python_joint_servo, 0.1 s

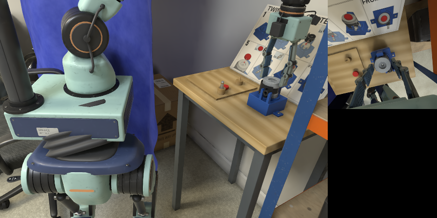R joints 70 35 -15 85 10 61 -26, 128 -545 937, 0 0 -100, -88 -48 0, 63. Torso joints 310. Base. Camera -595 -193 1250, 85 -1 -52, 0 -100 2
arm.servo_j([1.218, 0.618, -0.260, 1.487, 0.176, 1.058, -0.450])
arm.gripper.move(0.063)
torso.move(0.310)
base.move(0.000, 0.000, 0.000)

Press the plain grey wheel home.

arm.servo_j([1.218, 0.616, -0.260, 1.486, 0.175, 1.062, -0.450])
arm.gripper.move(0.068)
